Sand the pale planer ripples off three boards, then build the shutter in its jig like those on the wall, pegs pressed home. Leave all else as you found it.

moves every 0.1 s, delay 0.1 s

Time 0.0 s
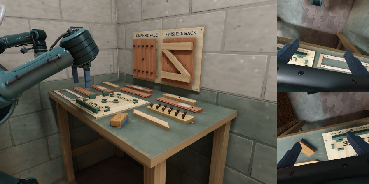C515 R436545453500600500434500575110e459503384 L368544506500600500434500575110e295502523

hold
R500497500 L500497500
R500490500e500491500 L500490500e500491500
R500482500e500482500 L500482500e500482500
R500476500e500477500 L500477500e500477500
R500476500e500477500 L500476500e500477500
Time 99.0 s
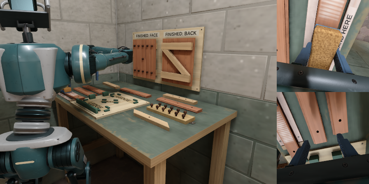C515 R418564574500600500577500564066e481519535 L366584580501600500424501435050e318511525

L510506487
L521507473
L529508465
L526509468
L508509490
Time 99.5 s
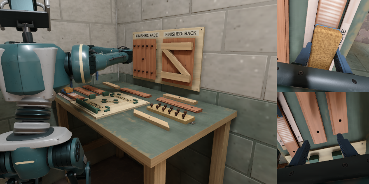C515 R418564574500600500577500564066e481519535 L374583571501600500424501435051e319507524

L487510514
L473510531
L472510530
L492509506e500502500
L514508482
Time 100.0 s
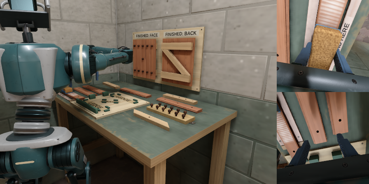C515 R418565574500600500577500564066e481519535 L368584579501600500424501435050e318510525

L527508467
L527508467
L507509490
L486510515
L472510531
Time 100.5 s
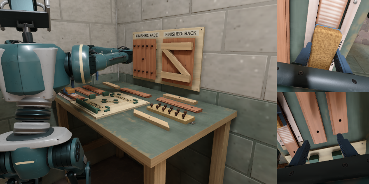C515 R418564574500600500577500564066e481519535 L376583570501600500424501435051e319508524

L470509532
L480509520
hold
hold
hold
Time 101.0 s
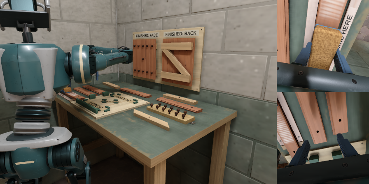C515 R418564574500600500577500564066e481519535 L367584580501600500424501435051e318511525

R506501502 L498498501
R512501503 L498487500
R515500503 L503470496
R514500501 L509460489500499500500e500474494
R508500500 L518468478500494500500e501473493
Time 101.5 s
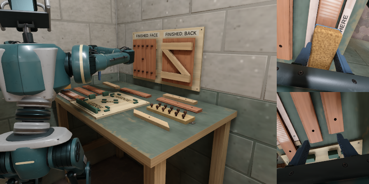C515 R423565575500600500577500564066e484519533 L368573578500600500424500435050e317504523

L526482467500489500500e501477493
R500500500 L530493461500487500500e505481494
L532497460500488500500
L531500461500489500500
L529500464500490500500
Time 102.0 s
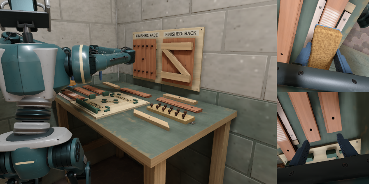C515 R424565575500600500577500564066e484519533 L382568561500600501438500421050e320496521

L522500472500492499500
L515500481499494499500
L507500491
L502500497500499500500
hold
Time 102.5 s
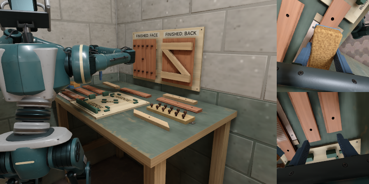C515 R424565575500600500577500564066e484519533 L391568550500600500447500415050e325492519

hold
B500500499
B500500493
B500499482
B501498469
B501497457
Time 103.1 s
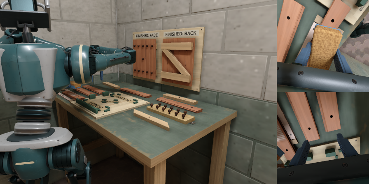C515 R429565574500600500579500561066e489519528 L394568550500600500444500417050e328492523

B502496446
B502496437
L501500500 B502496430
B501496426
R500500500 B502495424
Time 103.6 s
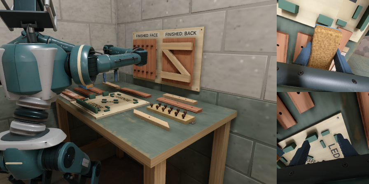C515 R455565564500600500590500545066e503519508 L416568547500600500429500429050e345492533

B502495425
B502496427
B501496432
B501496439
B502497448
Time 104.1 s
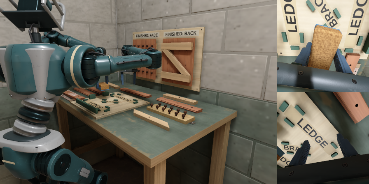C515 R486565541500600500598500518066e518519474 L445568535500600500412500452050e372492541

B502498459
B501498471
B500499484
B500500493
B501500490
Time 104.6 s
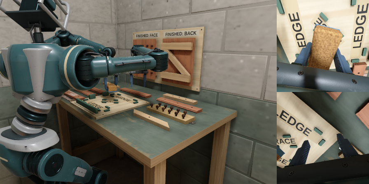C515 R500565527500600500600500504066e522519456 L458568527500600500407500464050e387492543

B501499478
B502498463
B503498451
B504498442
B504498434
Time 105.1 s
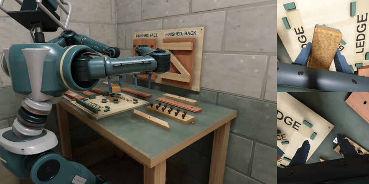C515 R509565513500600500600500492066e523519438 L468568519500600500403500476050e402492543

B504498428
B504498424
B504498424
B504498425
B504497428
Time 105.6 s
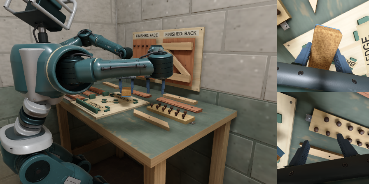C515 R525565480500600500594500465066e516519403 L486568496500600500400500504050e430492538

B504498435
B504498442
B503499452
B502499463
B501499476
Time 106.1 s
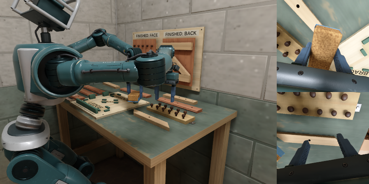C515 R530565451500600501584500445066e506519379 L496568475500600500403500525050e448492529

B501499489
hold
hold
hold
hold
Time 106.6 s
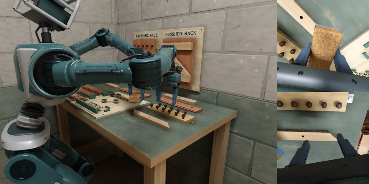C515 R530565447500600500582500443066e505519377 L497568472500600500404500528050e450492528

hold
L494500493
L486500484
L477499473
L471499466
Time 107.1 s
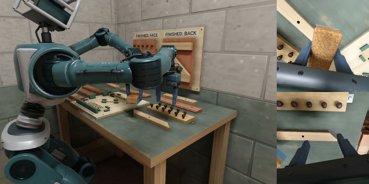C515 R530565447500600500582500443066e505519377 L491568466500600500404500528050e450490525

L468502462500501500500
L468507463
L476521473e504502478
L486535484e507510482
L494536493e508515487
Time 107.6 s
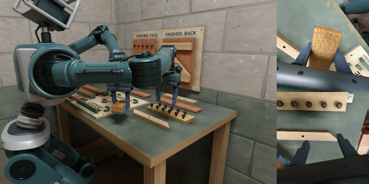C515 R530565447500600500582500443066e505519377 L478575450500600501404500529050e451489515

L498529498
L500520500
L501513501e504510501
L501506500e503508502
hold
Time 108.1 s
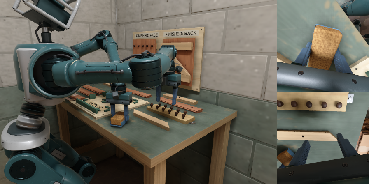C515 R530565447500600500582500443066e505519377 L477587449500600500404500529050e455496512

hold
L500489500
L499477501
L499464506
L498458514500499500500
